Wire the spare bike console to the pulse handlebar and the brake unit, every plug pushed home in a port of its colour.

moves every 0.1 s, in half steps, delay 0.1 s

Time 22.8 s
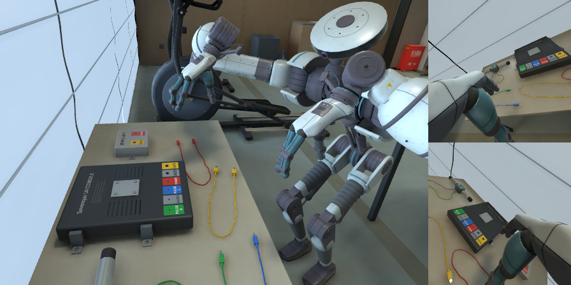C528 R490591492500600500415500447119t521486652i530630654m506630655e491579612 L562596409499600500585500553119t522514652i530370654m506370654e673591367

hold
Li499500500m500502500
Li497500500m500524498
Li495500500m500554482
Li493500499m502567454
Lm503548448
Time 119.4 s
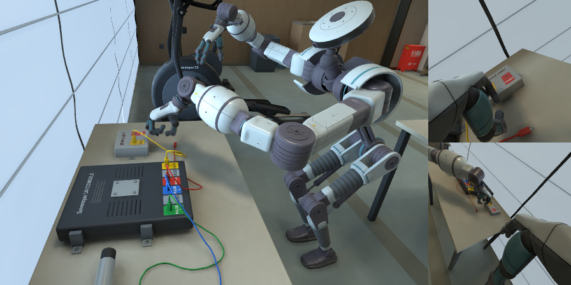C528 R501586633500600500427500431119t521486652i530630654m506630654e583585729 L455643521497599515600502509009t524463633i526421635m509446593e569608438

L552530487558504502500e590570431
L548530488552504501500e582560444
L540524489546504502500e572552457
L529520494534504502500
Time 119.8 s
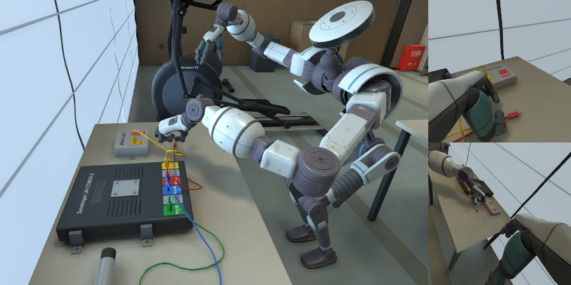C528 R502586633500600500427500431119t521486652i530630654m506630654e583585729 L463647520497589545600500507009t524463633i526421635m509446593e581618429

L519514496524502501500
L508508499
hold
hold
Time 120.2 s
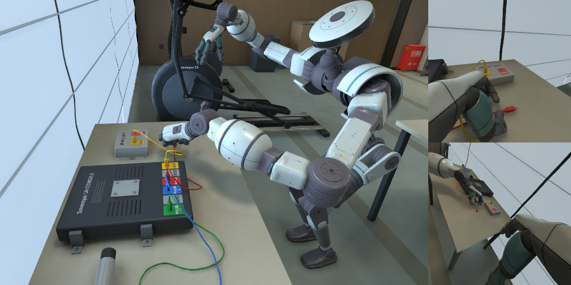C528 R501586633500600500427500431119t521486652i530630654m506630654e583584729 L466649520496582557600501506009t524463633i526421635m509446593e589624425

L499504508
L497510520500502498500
L494520533
L491526541
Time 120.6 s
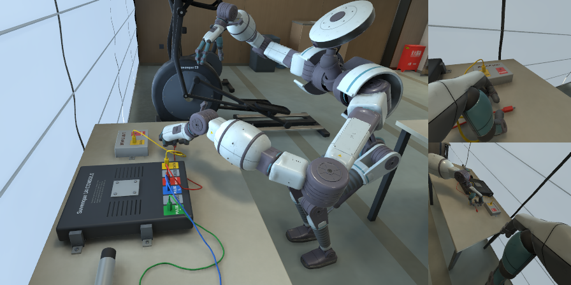C528 R502586633500600500427500431119t521486652i530630654m506630654e583584729 L466651523498582557600500505009t524463633i526421635m509446593e587625427

L491530537502502500500
L494528528
L498524514
L499516506
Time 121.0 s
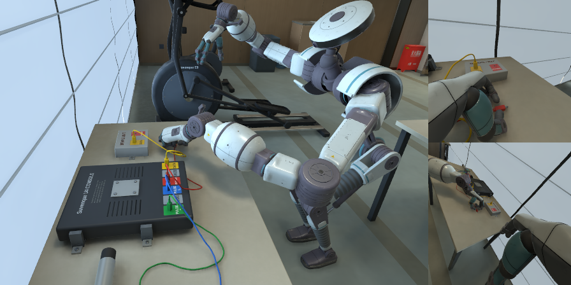C528 R501586633500600500427500431119t521486652i530630654m506630654e583584729 L464656529498582558600500504009t524463633i526421635m509446593e585628430

hold
L500502500
Lt500498500i500502500
Lt500495500i501505500
hold
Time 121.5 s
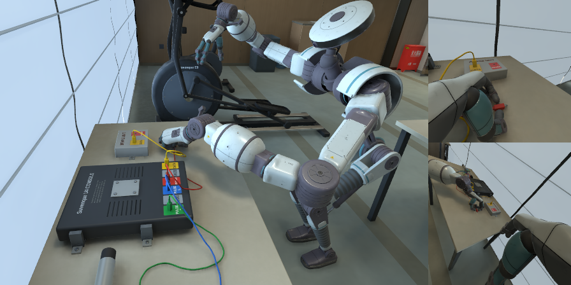C528 R501586633500600500427500431119t521486652i530630654m506630654e583584729 L464658529498582558600500504008t524462633i526421635m509446593e585630430

Li501505500
Lt500497500i500505500
Li500505500
Lt500501500i499500500
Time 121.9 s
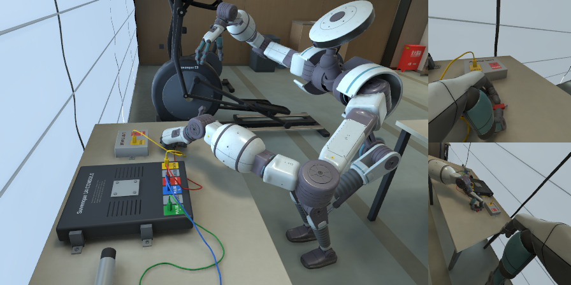C528 R501586633500600500427500431119t521486652i530630654m506630654e583584729 L464658529498582558600500504001t524458634i527427635m509446593e585630430

Lt501497497i501504497m500500498
Lt501491495i502509495m500501496
Lt502487493i503512493
Lt501489495i502511494m500500496
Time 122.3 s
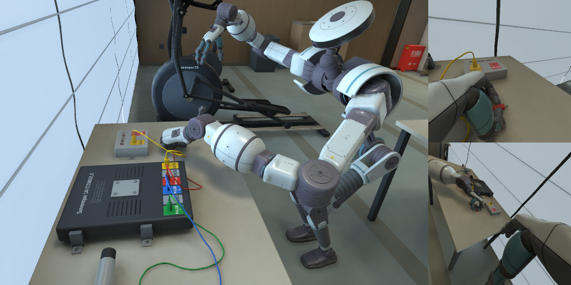C528 R501586633500600500427500431119t521486652i530630654m506630654e583584729 L464658529498582558600500504000t524457632i527429635m509446590e585630430

L500494500t502488495i502512494m500500496e499490496
L500484500m500500496
L500468500m500500496
L502458500m500500496
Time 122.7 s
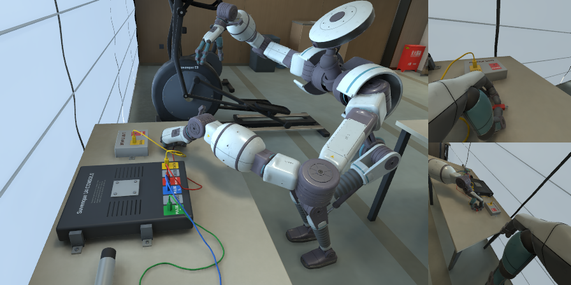C528 R501586633500600500427500431119t521486652i530630654m506630654e583585729 L464656529498582558600500504000t524456632i528429635m509447585e584627430

L500456500
L500462500m500500496
L500476500
hold
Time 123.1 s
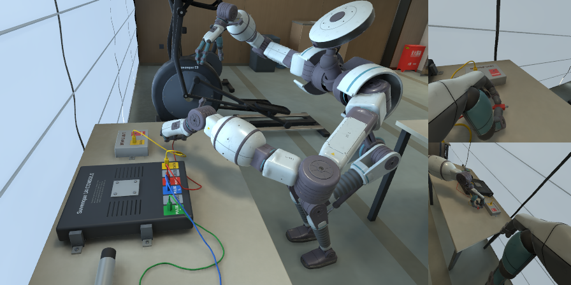C528 R501586633500600500427500431119t521486652i530630654m506630654e583585729 L465648529498582558600500504000t524456632i528429635m509446581e583625429

Lm500498499
hold
hold
L494496501494502501500t502485493i502516491m500499499
L488490502487502504500t502484492i502516490
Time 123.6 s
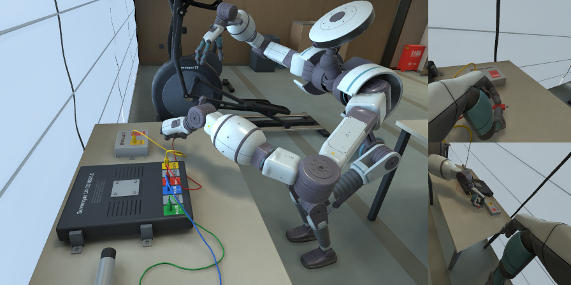C528 R501586633500600500427500431119t521486652i530630654m506630654e583585729 L464647529498582558600500504000t524456632i528429635m509444579e583624430

L477480503479504507500t503482492i503517490
L469474506470508510500
L461470509460510515500e450446528
L456468510454510516500
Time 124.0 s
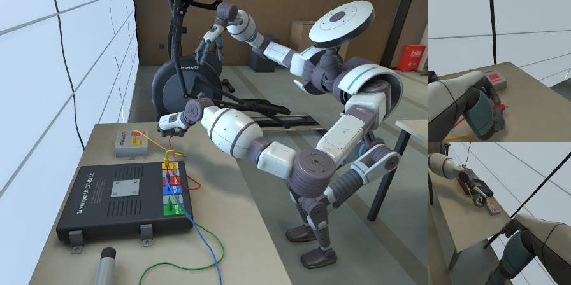C528 R501586633500600500427500431119t521486652i530630654m506630654e583585729 L460644529496588547600504500000t523456633i527429636m509444578e578620432

L454468510451512518500
L454472510451512518500
L453478508451512518500
L452480510451512518500
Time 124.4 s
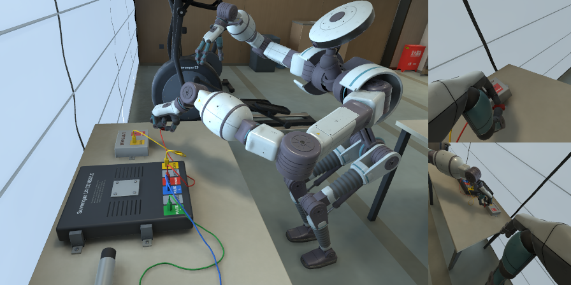C528 R501586633500600500427500431119t521486652i530630654m506630654e583585729 L451639530488598517598514489000t523456633i527429636m509444578e568609439

L454482510451512518500e458454545
L454484510451512518500e462454543
L455484508451512518500e466458542
L454488510451512518500e466464546
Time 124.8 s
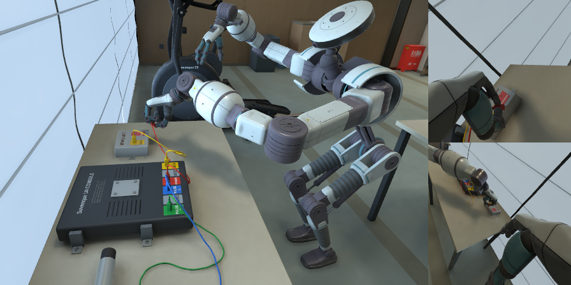C528 R501586633500600500427500431119t521486652i530630654m506630654e583585729 L440634530475595482594520473000t523456633i527429636m509444578e558598451

L454490510451512518500e470468545
L455492508453512518500e470474546
L455496508453512518500e474478543
L457498506453512518500
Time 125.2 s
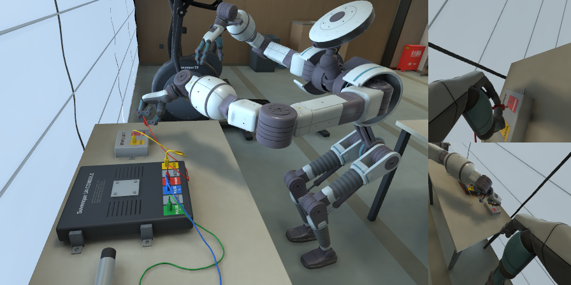C528 R501586633500600500427500431119t521486652i530630654m506630654e583585729 L430632531461581455589520459000t523456633i527429636m509444578e552593460

L461502507457510517500
L465504504464510513500
L475504505472508511500i504518488
L484504500481504508500
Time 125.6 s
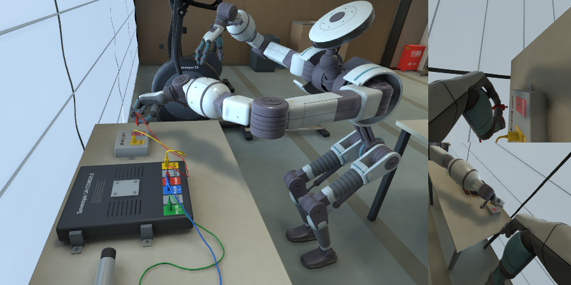C528 R501586633500600500427500431119t521486652i530630654m506630654e583585729 L423631531451563440584516449000t524456633i527429636m509444578e549591465

L494502503
hold
L500500500
hold
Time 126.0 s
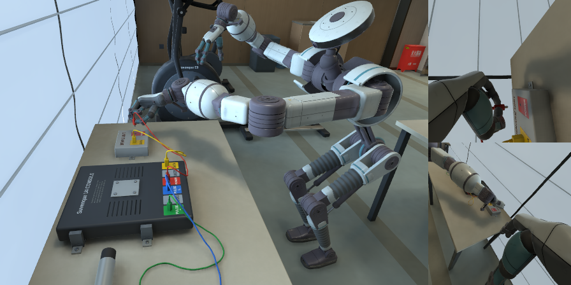C528 R501586633500600500427500431119t521486652i530630654m506630654e583585729 L421631531448556436583515446000t524456633i527429636m509444578e548591468

hold
L500508500500502500500
L500518502500504498500
L498528504500504498500e500506502
L498530504500504498500
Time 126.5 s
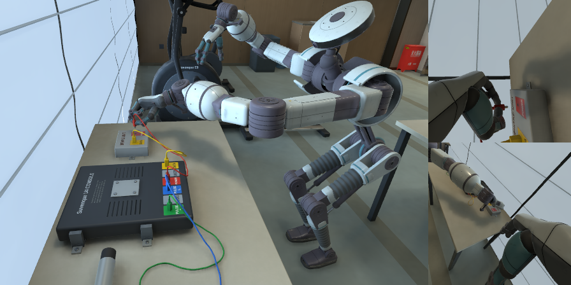C528 R501586633500600500427500431119t521486652i530630654m506630654e583585729 L420633531448557436582514445000t524456633i527429636m509444578e548592467

L500526502
L500522500
L500510500
hold
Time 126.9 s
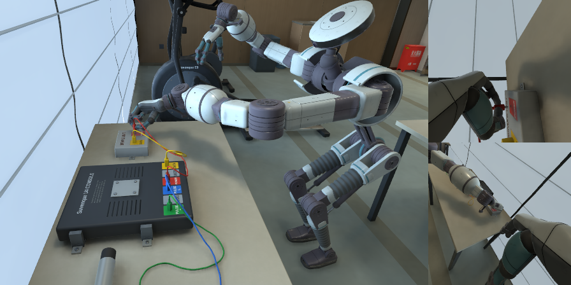C528 R501586633500600500427500431119t521486652i530630654m506630654e583584729 L420638532447557437582514444000t524456633i527429636m509444578e548594468

hold
hold
L500504502500500502500
L500508502499500504500
L502512502
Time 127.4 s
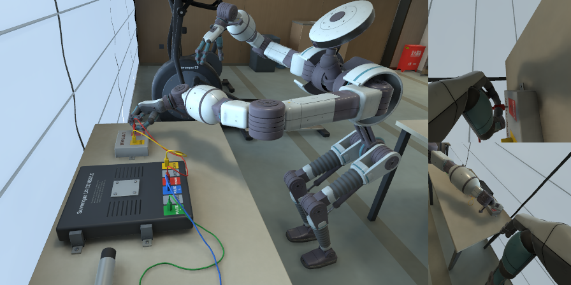C528 R501586633500600500427500431119t521486652i530630654m506630654e583584729 L420639532447556437581514444000t524456633i527429636m509444578e548595468

L500510500
L500510500
L500510500
hold
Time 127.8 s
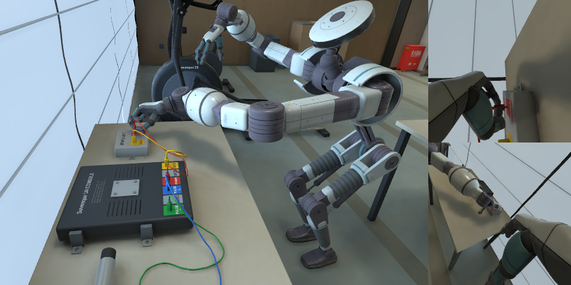C528 R502586633500600500427500431119t521486652i530630654m506630654e583584729 L420640532446556437581515444000t523456633i527429636m509444578e548597468

hold
hold
hold
Lt505483492
hold
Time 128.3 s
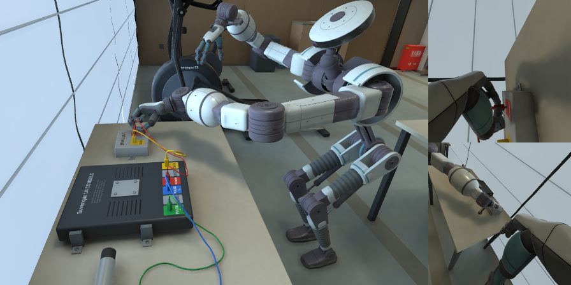C528 R502586633500600500427500431119t521486652i530630654m506630654e583584729 L420641532446556437581515444000t523456633i527429636m509444578e548597468

hold
hold
L500506500t505479489i505522485
L500508500
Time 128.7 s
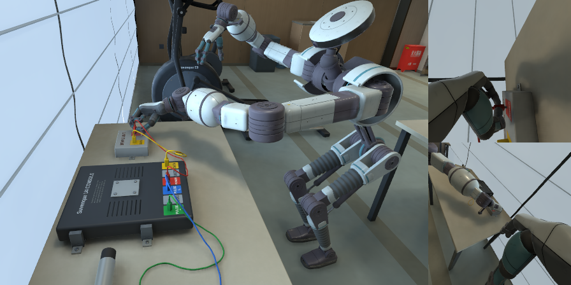C528 R502586633500600500427500431119t521486652i530630654m506630654e583584729 L420641532446556437581515444000t524456633i527429636m509444578e548597468

L500516498t505478488i505523484
L498522498
L498528498
L496530498
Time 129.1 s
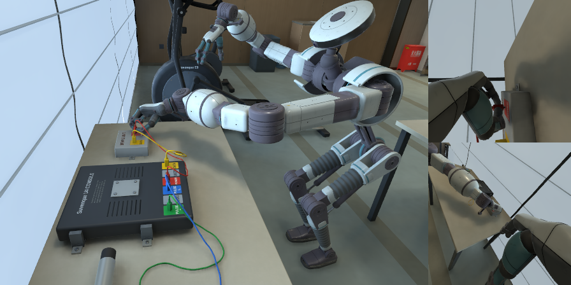C528 R502586633500600500427500431119t521486652i530630654m506630654e583584729 L420642532446556437581515444000t523456633i527429636m509444578e548598468

hold
L498516498
L500506498e498494502
L500502498t505483492i504518489
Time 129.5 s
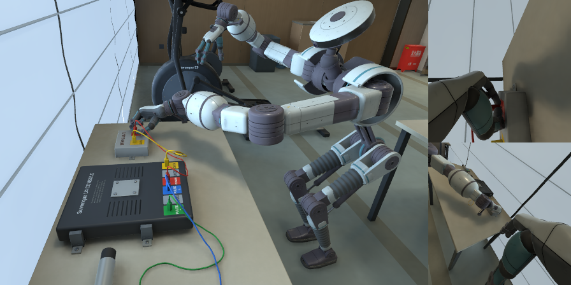C528 R502586633500600500427500431119t521486652i530630654m506630654e583584729 L420644532446556437581515444000t523456633i527429636m509444578e548599468

L500500500t502494498i501507497
Lt500501500i501500500
Li500499500
Lt500501500
Lt500501500i500499500
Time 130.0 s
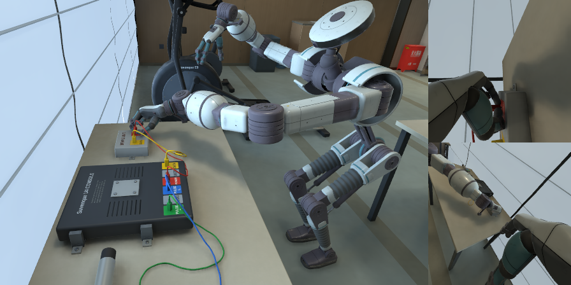C528 R501586633500600500427500431119t521486652i530630654m506630654e583584729 L420644532446556437581515444001t523457633i527428636m509444578e548598468

Lt500503500i500497500
Lt500507500i499492499m500501504
Lt501507500m500502509
Lt501504500i499496500m500502509
L500498500t502502500m500501509
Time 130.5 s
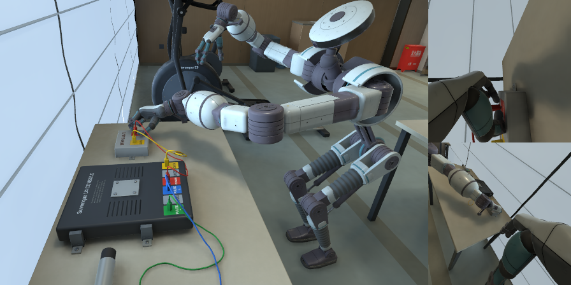C528 R501586633500600500427500431119t521486652i530630654m506630654e583584729 L420644532446556437581515444010t523464633i526420635m509446586e548598468

L500490500m500500506
L500478500t502501501
L500474500t501499501m500499502
L500478500t500498500
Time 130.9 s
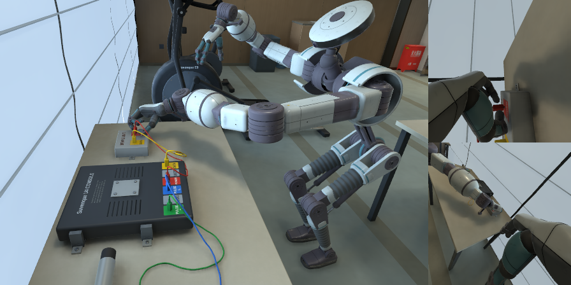C528 R501586633500600500427500431119t521486652i530630654m506630654e583584729 L420641532446556437581515444011t525465633i526420636m509446592e548597468

L500488500
L500494500
hold
hold
L496492498
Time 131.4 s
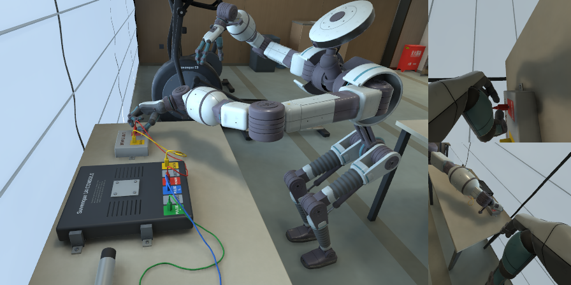C528 R501586633500600500427500431119t521486652i530630654m506630654e583584729 L420639532446556437581515444010t524463633i526420636m509445592e548596467

L495486495
L493482493
L495488493
hold
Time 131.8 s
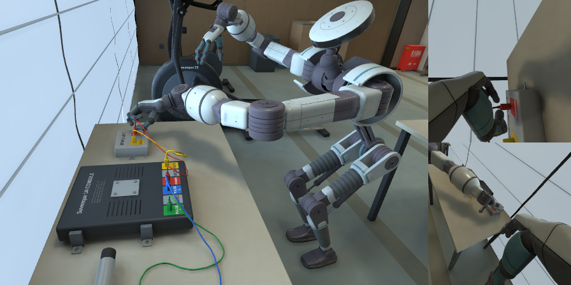C528 R501586633500600500427500431119t521486652i530630654m506630654e583584729 L419637531446556437581515444010t524463633i526420636m509445592e548595467

hold
L500500500i500502500
Lt500497500i501505500
Lt500496500i501505500
Li501505500
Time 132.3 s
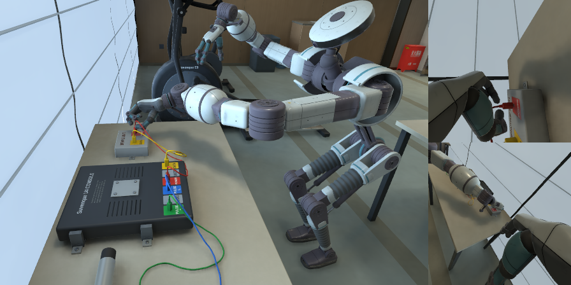C528 R501586633500600500427500431119t521486652i530630654m506630654e583584729 L419636531446556437581515444006t525461633i527424636m509445593e548594467

Lt499497500i500505500
Li500505500
Lt500497500i501505500
Lt501496500i501505500
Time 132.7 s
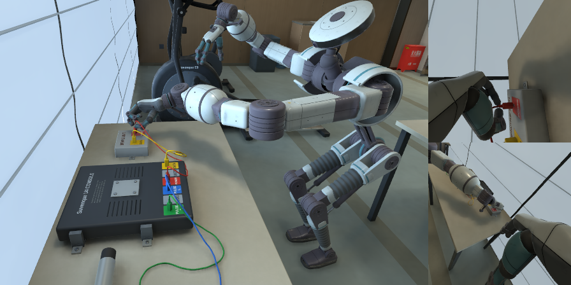C528 R501586633500600500427500431119t521486652i530630654m506630654e583584729 L419636531446556437581515444000t524458633i527429636m509445593e548594467

Lt500496500i500505500
Lt500496500i500504500
Lt501496498i501504497
Lt502486493i503514492m500500497
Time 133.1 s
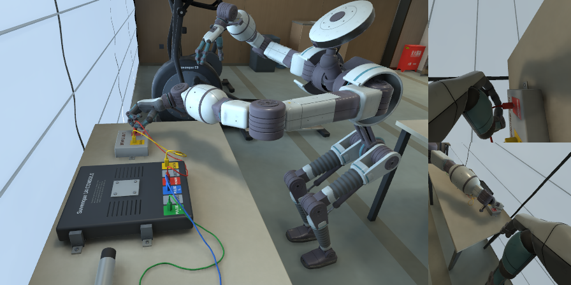C528 R501586633500600500427500431119t521486652i530630654m506630654e583584729 L419636531446556437581515444000t524455634i528433636m509445593e548594467

Lt504478487i505522485m500501496
Lt504474484i506525482
Lm500500496
L500508500t504476486i505522484m500500496e500498500
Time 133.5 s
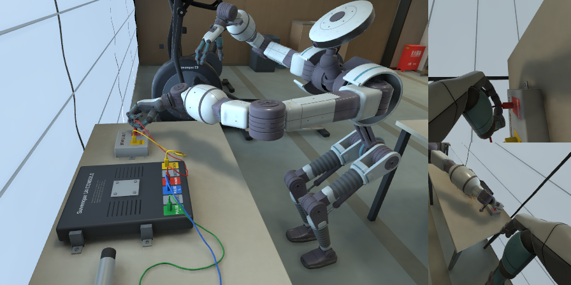C528 R501586633500600500427500431119t521486652i530630654m506630654e583584729 L419636531446556437581515444000t524453632i528436635m509446589e548594467

L500518500t503479488i504519487m500500496e498502504
L500526498t502483491i503516490m500500496
L498536498m500500496
L497544496t503480489i504519488m500500496
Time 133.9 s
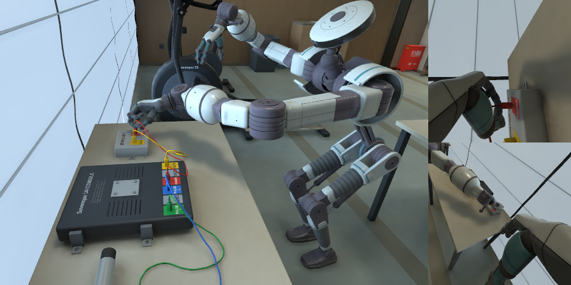C528 R502585633499600500427500431119t521486652i530630654m506630654e583584729 L419637531446556437581516444000t524453632i528435634m509446583e548595467

L497548496t503478488i504521486m500500496
L499548496t504476486i505524484m500499497
Lt505474484i506526482
Lm500499499
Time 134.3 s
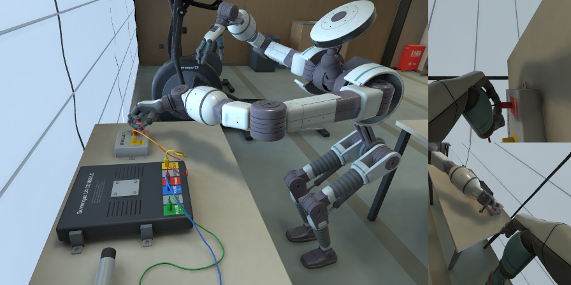C528 R502585633499600500427499431119t521486652i530630654m506630654e583584729 L419638530446556438581517444000t524451631i528434634m509445579e548596467

L496544498t505475485
L498532500i506526483
L500520500
L502510500
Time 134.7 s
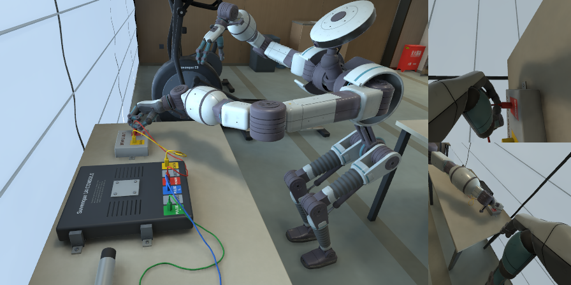C528 R502586633500600500427500431119t521486652i530630654m506630654e583585729 L419638530446557438581516444000t522450631i528434634m509445578e548596467

L502506502
L504504502
Li506525482
Lt507476485i506525482
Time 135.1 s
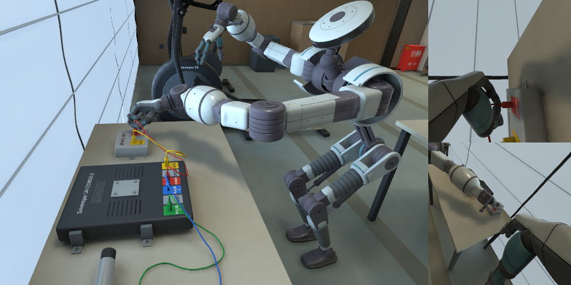C528 R501586633500600500427500431119t521486652i530630654m506630654e583585729 L418637530446556437581516444000t522448631i528437634m509445578e548595467

Lt507476484i506525481
L503508506498500500500
Lt507475483e498494504
hold
